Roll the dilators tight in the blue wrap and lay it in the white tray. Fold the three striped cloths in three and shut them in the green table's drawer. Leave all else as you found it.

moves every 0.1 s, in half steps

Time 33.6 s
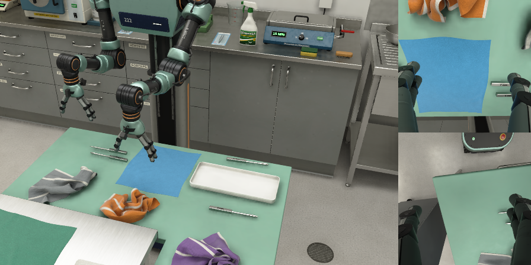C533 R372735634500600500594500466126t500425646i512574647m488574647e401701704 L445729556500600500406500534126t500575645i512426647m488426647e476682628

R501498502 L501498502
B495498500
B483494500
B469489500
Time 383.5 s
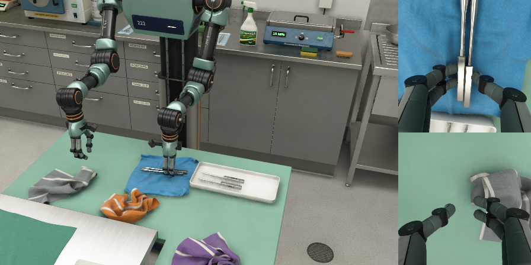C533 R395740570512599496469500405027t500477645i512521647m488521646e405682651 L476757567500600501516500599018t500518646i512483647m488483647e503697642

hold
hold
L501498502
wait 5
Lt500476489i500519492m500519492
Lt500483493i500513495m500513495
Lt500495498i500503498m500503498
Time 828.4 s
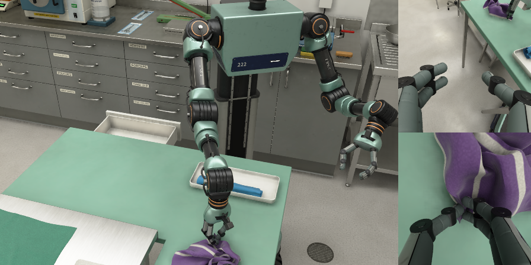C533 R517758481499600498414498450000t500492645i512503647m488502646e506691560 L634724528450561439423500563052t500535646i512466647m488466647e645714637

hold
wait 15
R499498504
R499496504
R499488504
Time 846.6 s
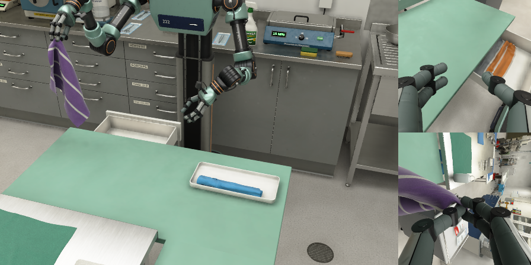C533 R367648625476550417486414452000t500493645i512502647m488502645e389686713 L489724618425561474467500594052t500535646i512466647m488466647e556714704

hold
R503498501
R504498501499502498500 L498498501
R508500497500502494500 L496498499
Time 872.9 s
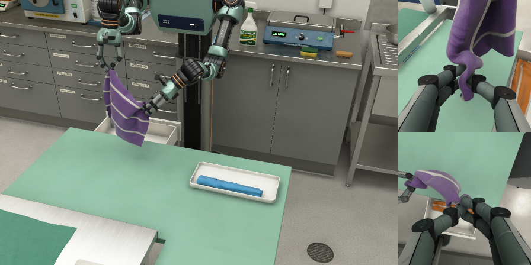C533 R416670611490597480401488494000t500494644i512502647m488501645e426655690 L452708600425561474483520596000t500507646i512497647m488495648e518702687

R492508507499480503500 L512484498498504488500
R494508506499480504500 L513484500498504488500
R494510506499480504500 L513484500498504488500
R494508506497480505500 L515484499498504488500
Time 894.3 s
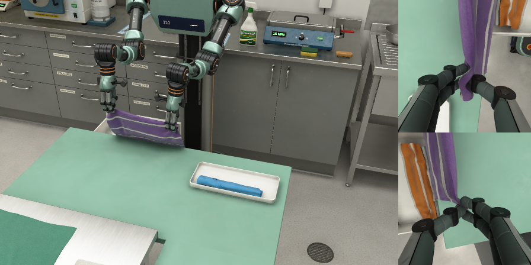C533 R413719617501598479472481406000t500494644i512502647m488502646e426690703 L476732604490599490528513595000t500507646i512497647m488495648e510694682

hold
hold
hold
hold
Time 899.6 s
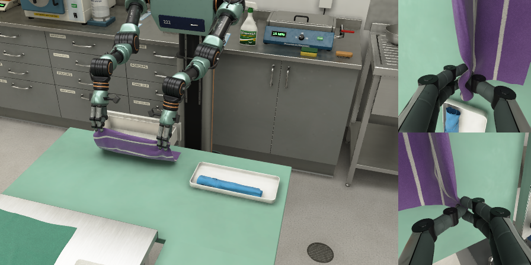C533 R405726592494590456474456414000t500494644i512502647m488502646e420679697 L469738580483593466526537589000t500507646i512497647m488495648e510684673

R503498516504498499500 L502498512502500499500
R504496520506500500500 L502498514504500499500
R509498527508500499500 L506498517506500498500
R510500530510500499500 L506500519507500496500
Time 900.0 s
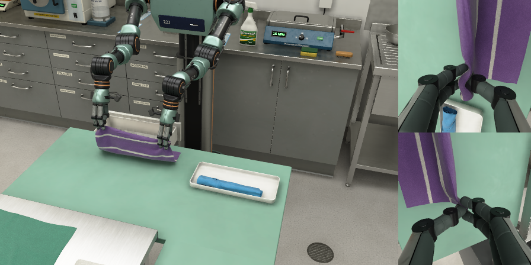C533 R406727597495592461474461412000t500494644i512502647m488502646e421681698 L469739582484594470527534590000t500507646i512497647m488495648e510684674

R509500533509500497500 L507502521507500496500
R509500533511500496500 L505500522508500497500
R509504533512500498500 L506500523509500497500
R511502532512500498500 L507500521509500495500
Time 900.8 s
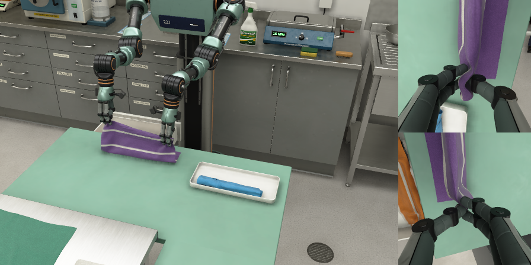C533 R410729609498597476473476407000t500494644i512502647m488502646e423686701 L471740590489597481528522593000t500507646i512497647m488495648e510686675

R508508531511500496500 L507504521509500497500
R509510533511500496500 L508504523509500497500
R511510532511500496500 L508504523509500497500
R510510530511500496500 L508504523509500497500
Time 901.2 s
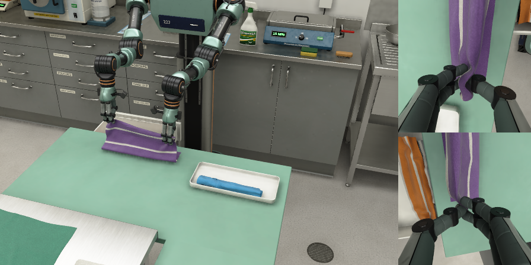C533 R412731616501599485472486405000t500494644i512502647m488502646e424688702 L473742595491599488529514595000t500507646i512497647m488495648e510686675

R510512530512500498500 L506504523509500497500
R507514529512500498500 L506504523509500497500
R507512529511500496500 L507504521509500497500
R507512529511500496500 L507504521509500497500
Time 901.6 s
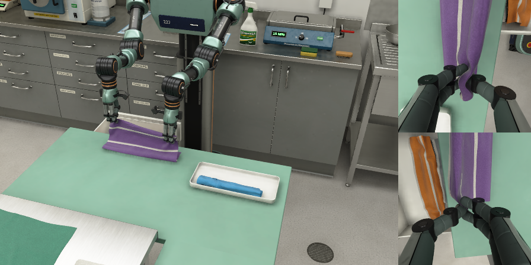C533 R414735622504600493472495404000t500494644i512502647m488502646e424690704 L474743599494600495529506596000t500507646i512497647m488495648e510686675

R507514529509500497500 L507504521508500497500
R509516528509498497500 L508504523508500497500
R509516528511498496500 L508504523508500497500
R509516527509500497500 L505504522508500497500
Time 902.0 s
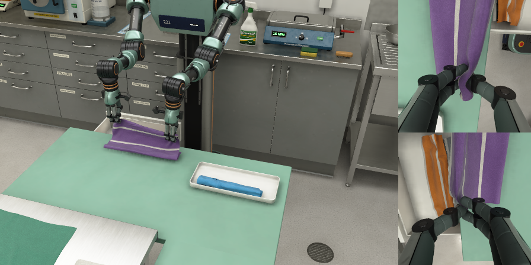C533 R415738627506600500472502404000t500494644i512502647m488502646e425692705 L475744603495600500529501596000t500507646i512497647m488495648e510687676

R507518527509500497500m500482490 L505506522508500499500
R507518527509500497500 L507504521508500499500
R507518527512500498500 L507504521508500497500
R507518527512500498500 L507506521508500497500
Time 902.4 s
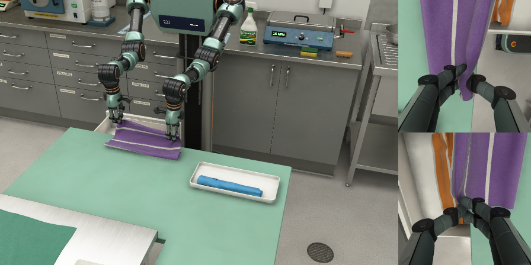C533 R417742632508599507472509404000t500494644i512502647m488502646e425694706 L476746606496600506529495596000t500507646i512497647m488495648e510688677

R509518527509500497500 L507506521509500497500
R506518525509500497500 L506504519508500497500
R506516523509500497500 L506504517508500497500
R507512521508500497500 L505504515506500498500
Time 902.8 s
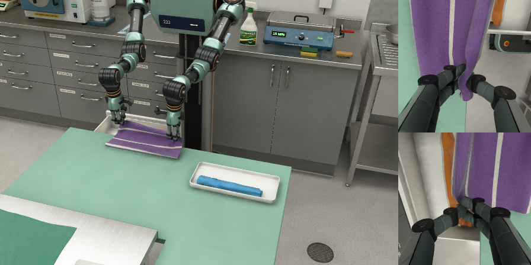C533 R418746637510598515472517405000t500494644i512502647m488502646e425695707 L477747610498599512529489595000t500507646i512497647m488495648e510688677

R506512519506500498500 L504502513506500498500
R504508513504500499500 L504502511
R503504509 L503500508502500499500
R502502506502500499500
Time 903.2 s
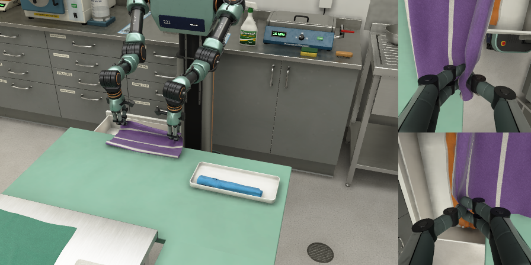C533 R419749640511598518472520406000t500494644i512502647m488502646e426696708 L478748612499599515529486595000t500507646i512497647m488495648e510688677

hold
hold
hold
hold
R501494502498500501500 L501496502
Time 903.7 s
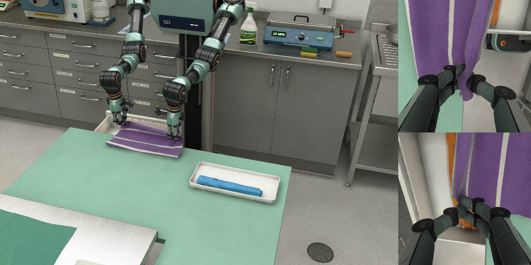C533 R419749640511598518472521406000t500494644i512502647m488502646e425696708 L478748612499599515529486595000t500507646i512497647m488495648e510688677

R500492500 L501494502498500501500
R499488496496500501500 L499492498496500501500
R498482494494500502500 L499490496496500501500
R497478491491500503500 L497486491494500502500
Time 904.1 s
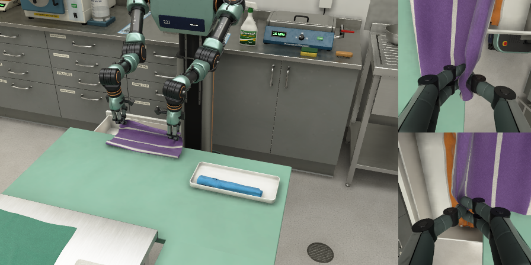C533 R419746638510598515472517406000t500494644i512502647m488502646e426696708 L477747611498599513529488595000t500507646i512497647m488495648e510688677

R496474487489500504500 L496484489491500503500
R494472483487500504500 L496484487488500502500
R493470479487498504500 L498484486490500501500
R492470477487498504500 L494484483491500503500
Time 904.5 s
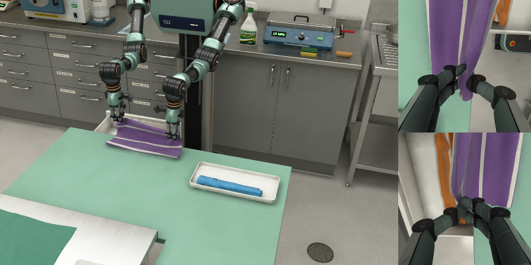C533 R417741634507600507472508404000t500494644i512502647m488502646e427696708 L477745608497600506529495596000t500507646i512497647m488495648e510689677

R494472477487500504500 L496484482489500504500
R494474477487500504500 L496486482489500504500
R492474477489500504500 L494488483489500504500
R491474473488500502500 L494488481489500504500
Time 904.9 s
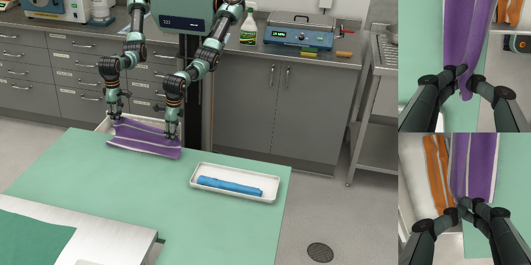C533 R416736629504600498472499404000t500494644i512502647m488502646e427694707 L475742603494600499529503596000t500507646i512497647m488495648e510689677

R491476473488500502500 L494488483491500503500
R491476473489500504500 L494488483491500503500
R491476472489500504500 L496488480489500504500
R492478469491500503500 L496490480489500504500
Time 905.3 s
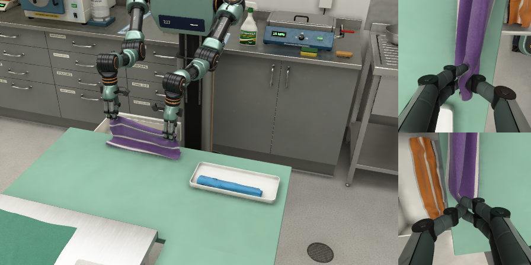C533 R414731621502599489472490404000t500494644i512502647m488502646e426692705 L474740598491599490528512595000t500507646i512497647m488495648e510688677

R491482472491500503500 L496490480490500501500
R490482470489500504500 L494492481490500501500
R490486470489500504500 L494494481489500504500
R490490470489500504500 L494496483489500504500
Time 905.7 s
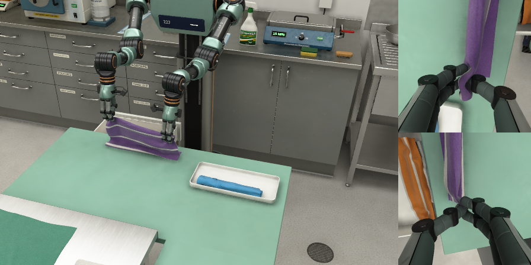C533 R412728615500598482472483405000t500494644i512502647m488502646e424688702 L472739593490598484528518594000t500507646i512497647m488495648e510687676

R491494472489500504500 L496496482491500503500
R490496470486500502500 L494496481491500503500
R490496470486500502500 L494498481491500503500
R492496469487500504500 L494500483491500503500
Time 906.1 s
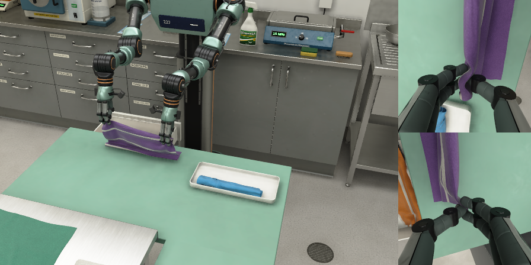C533 R409728606498596473473473408000t500494644i512502647m488502646e423686701 L471739588488596476528526592000t500507646i512497647m488495648e510686676

R492496469487500504500 L496498482491500503500
R492498469487500504500 L496498480491500503500
R489498468487500504500 L496498480491500503500
R490496470489500504500 L494498483492500503500
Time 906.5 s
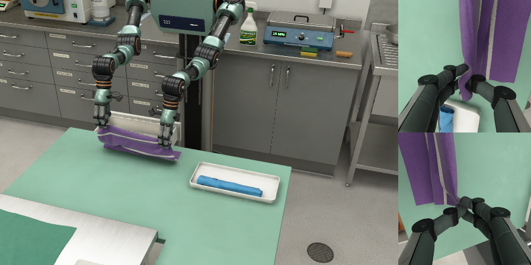C533 R407727599494593464474464410000t500494644i512502647m488502646e422682699 L469739583486594470527533591000t500507646i512497647m488495648e510685674

R491496473488500502500 L496500487492500503500
R493498479490500501500 L497500491492500503500
R495498485492500503500 L497500492494500500500
R497496491494500502500 L499498496
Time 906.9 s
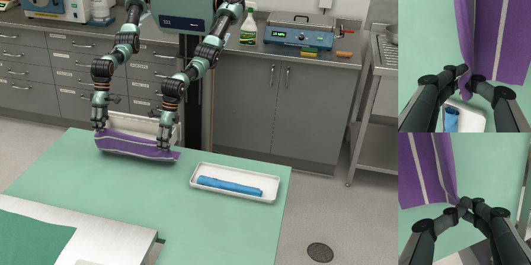C533 R405728594493591459474458413000t500494644i512502647m488502646e421679697 L468739580485593466527537589000t500507646i512497647m488495648e510684674

R499496496 L499498498498500501500
hold
R501498502
hold
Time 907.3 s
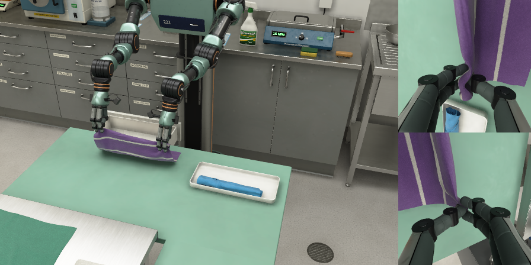C533 R405728593493590458474458413000t500494644i512502647m488502646e421679697 L468740579485593466527537589000t500507646i512497647m488495648e510683673

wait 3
L501496504
hold
hold
R500496506 L502498506
R501498510502500499500
R504498513504500499500 L503500509502500499500
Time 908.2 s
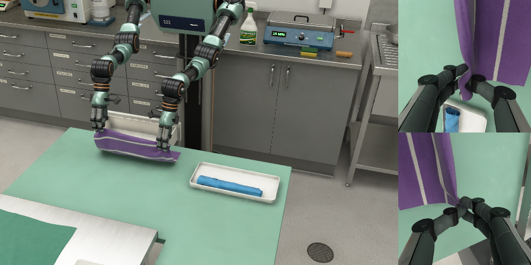C533 R405728593493591459474458413000t500494644i512502647m488502646e421679697 L468740580485593466527537589000t500507646i512497647m488495648e510683673

R505500515506500498500 L504500511504500499500
R507502521508500497500 L504504513504500499500
R506504523508500499500 L504504513504500499500
R507504527510500499500 L503504516506500498500
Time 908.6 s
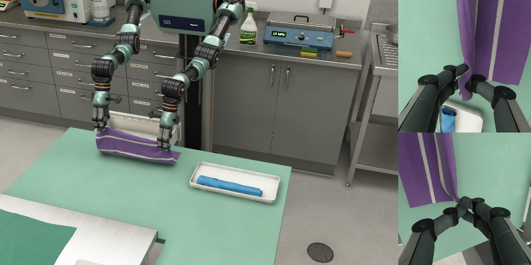C533 R406729597494593464474464411000t500494644i512502647m488502646e421680698 L469741582485594469527534590000t500507646i512497647m488495648e510684674

R507506527511500496500 L503504516506500498500
R509508528511500496500 L506506517506500500500
R507510527511500496500 L506506517506500500500
R509510527511500496500 L505506515506500498500
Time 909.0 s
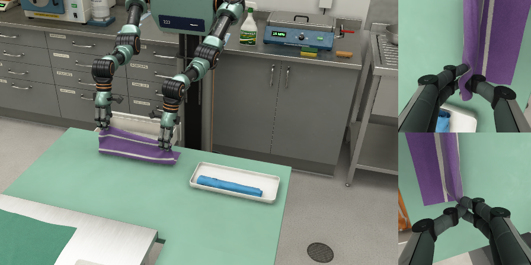C533 R408731603497596472473472408000t500494644i512502647m488502646e421681698 L470743585486595473527530592000t500507646i512497647m488495648e510684674

R507510527509500497500 L505504515506500498500
R509514527509498497500 L505504515506500498500
R509516527509498497500 L505504515506500498500
R507518527509500497500 L505506515506500498500
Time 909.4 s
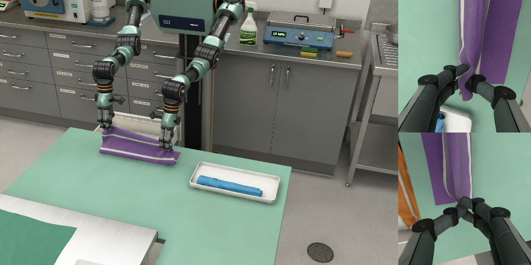C533 R410735608499598479473480406000t500494644i512502647m488502646e422683699 L471744587487597477528525593000t500507646i512497647m488495648e510685674

R506518525509500497500 L505506515506500498500
R506518525510500499500 L505506515506500498500
R506518525510500499500 L504504513504500499500
R509518527509500497500 L504504513504500499500
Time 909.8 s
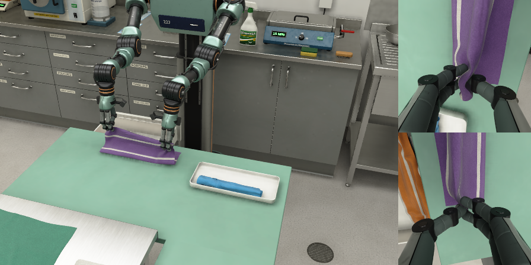C533 R411739613501599486472487405000t500494644i512502647m488502646e422684700 L471746590489597481528522594000t500507646i512497647m488495648e510685674

R508520525509500497500 L505506515506500498500
R506520523508500497500 L505506515506500498500
R506520523508500497500 L504506513504500499500
R506522525508500497500 L504508513504500499500
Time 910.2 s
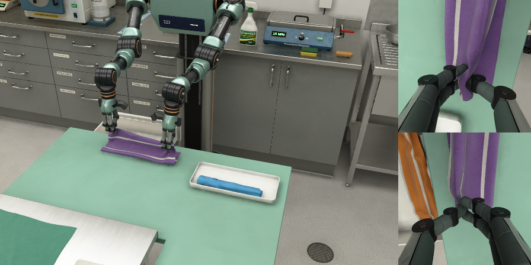C533 R412744617503600492472493404000t500494644i512502647m488502646e422686701 L472748592490598485528518594000t500507646i512497647m488495648e510685674

R508522525508500497500 L504506513504500499500
R508520523508500497500 L504506513506500498500
R508518523508500497500 L505506515506500498500
R506514525508500497500 L506502517506500498500
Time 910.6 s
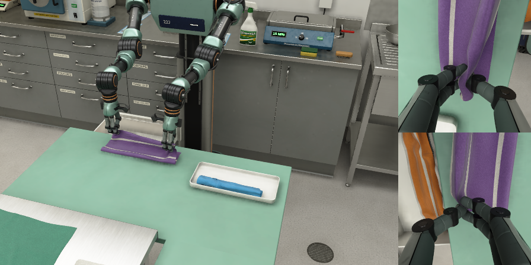C533 R414749622505600498472499404000t500494644i512502647m488502646e423688702 L473750594491599489528514595000t500507646i512497647m488495648e510685674

R506510525508500497500 L504502520506500498500
R506504523508500497500 L504500518506500498500
R507502521508500497500 L506500517508500497500
R506500517506500498500 L505498515508500497500
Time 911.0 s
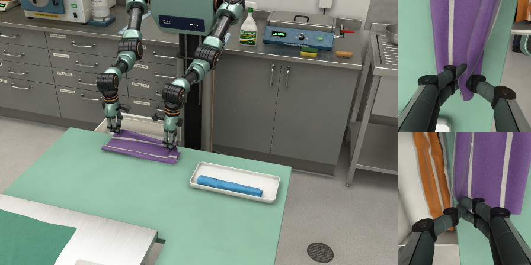C533 R415750626506600503472504404000t500494644i512502647m488502646e423690703 L473751597492599493528509595000t500507646i512497647m488495648e510686675

R504500513504500499500 L504496513506500498500
R503498509 L504496511504500499500
R503498508502500499500
L502498506
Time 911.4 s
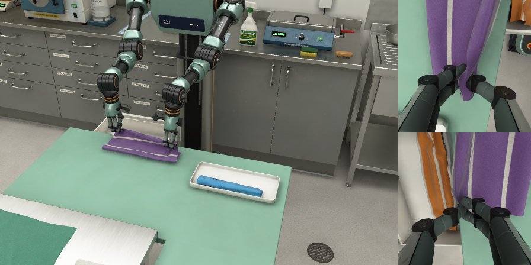C533 R415751627507600505472507404000t500494644i512502647m488502646e423690704 L474751599493600496528506596000t500507646i512497647m488495648e510685674

hold
hold
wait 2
R500496506 L502496506502500499500
R501496510503500501500 L503496509
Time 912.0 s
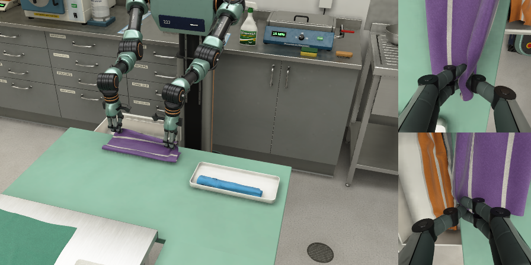C533 R415750628507600505472507404000t500494644i512502647m488502646e423690704 L474751599494600497529505596000t500507646i512497647m488495648e510685674

R504498513 L504496513504500499500
R507498515504498501500 L506498519503500497500
R505498515506498500500 L506496517505500496500
R504498511506500500500 L502500514505500496500
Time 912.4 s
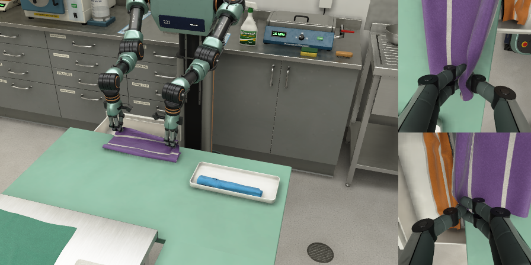C533 R416750630507599509472510405000t500494644i512502647m488502646e424691704 L475750602496600500529501596000t500507646i512497647m488495648e510686675

R502504506 L502504506
R501512502501500502500 L501512502502500499500
R497516499496500501500 L501514496
R499516496494500502500 L498514494498498501500
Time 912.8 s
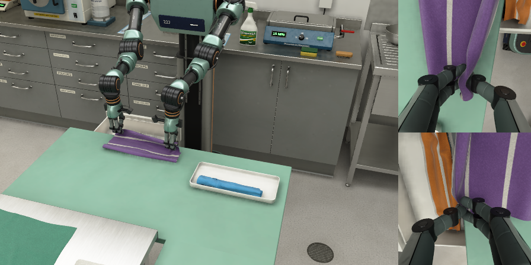C533 R416754630506599508472510405000t500494644i512502647m488502646e424690704 L475754601496600501528500596000t500507646i512497647m488495648e510683673

R499514496 L499512496496500501500
R499510496496500501500 L499510498494500502500
R499506498 L499506498
R500502500498500501500 L500504500
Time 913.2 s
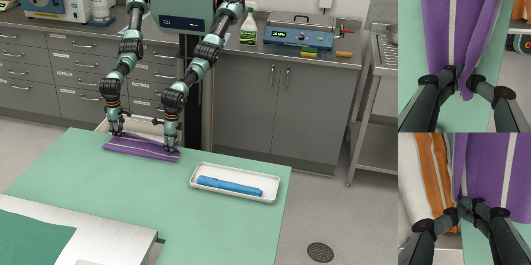C533 R416756628505600506472508404000t500494644i512502647m488502646e423690704 L474756600495600498528503596000t500507646i512497647m488495648e509682672

R501500502498500501500
hold
hold
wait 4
R501500502
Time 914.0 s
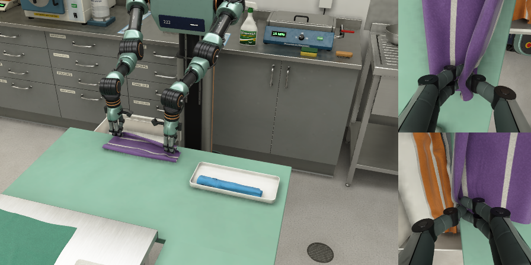C533 R416756628505600506472507404000t500494644i512502647m488502646e424691704 L474756599495600498528503596000t500507646i512497647m488495648e509680672

hold
hold
R499500504
hold
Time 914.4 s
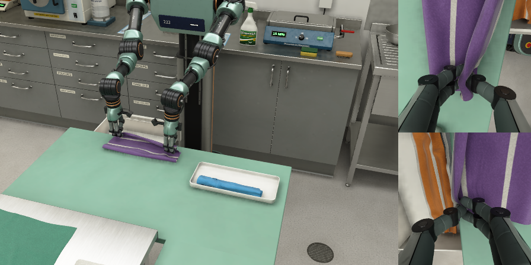C533 R416757628505600506472507404000t500494644i512502647m488502646e424690704 L474756599495600498528503596000t500507646i512497647m488495648e509680672

L502500506
R501498502
hold
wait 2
R501498504t500516490i500486491m500488492 Lt500480488i500513492m500515491
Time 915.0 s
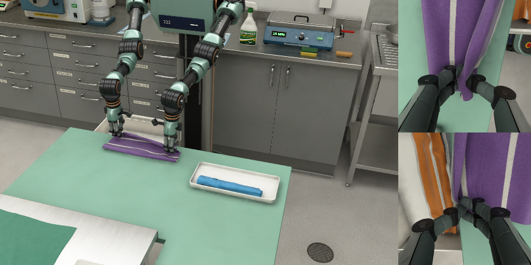C533 R415757628505600506472507404000t500494644i512502647m488502646e423690704 L474756600495600498528503596000t500507646i512497647m488495648e509680672

R502498506498500501500t500499498i500505498m500505499 L504498507t500502497i500492499m500494498
R503498508t500481501i500518499m500520500 L506498511497500499500t500522500i500478500m500474499
R503498508t500476502i500525500m500522501 L504498511t500530500i500472500
R503498508498500501500t500476502i500524500m500523501 L501498510t500529501i500474500m500474500
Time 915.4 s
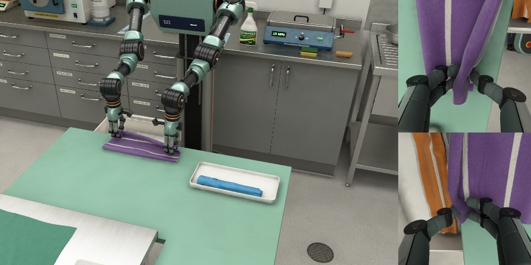C533 R416757629505600505471506404017t500481644i512515646m488516646e424692705 L475757601496600497528504596026t500523646i512481647m488478647e510684674

R503498508t500489501i500514501m500513501 L503496509t500515500i500482500m500485500
R503498508498500501500i500505501m500506501 L504498511t500505500i500491500m500492500
R502496506 L503496509m500497500
R503498508499498503500t500503500i500498500m500497500 L503498509
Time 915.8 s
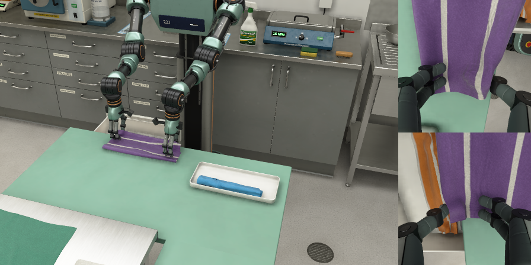C533 R416757630504600504471505404041t500470645i512529647m488529647e425694707 L475757602496600497528504596056t500537645i512465646m488464646e510687676

R503500508t500501500i500499500m500499500 L503500509497502499500
R503502508498500501500 L503500509
R502500506m500501500 L503500509
R503500508496500501500 L503500508
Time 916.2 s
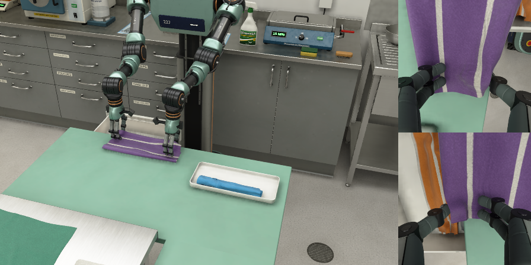C533 R416757631503600503472504404039t500471645i512528647m488527647e426696708 L475757603496600496529504596056t500537645i512464646m488464646e510690678

R503502508 L503502508
R503500508 L503502509
R503500508498500501500 L503502509
L503502509
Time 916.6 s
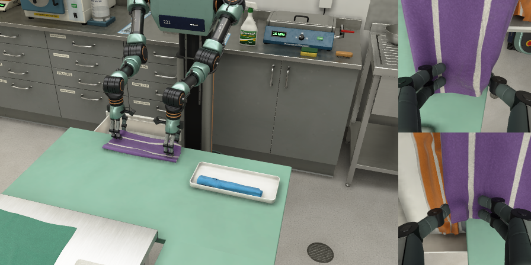C533 R417757632503600501472502404039t500471645i512528647m488528647e427698710 L476758604496600496529505596056t500537645i512464646m488464646e510691679

R502500506 L503502509497500499500
R502500506498500501500 L503502509
R503500508 L504504511
Lt500503500
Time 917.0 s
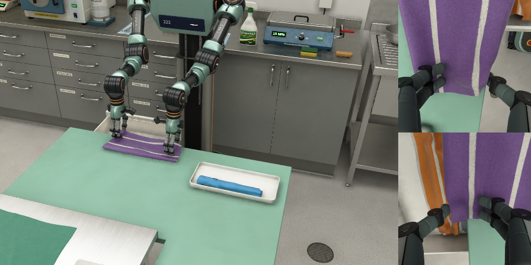C533 R417758632502600499472500404039t500471645i512528647m488528647e428700712 L476758606497600495529505596055t500536645i512464646m488464646e510694681

R501500504 Lt500502500
hold
Lt500502501
R501498502t500498500i500502500m500501500 Lm500501500
R501496502t500493500i500507500m500508500
R501494502m500509500
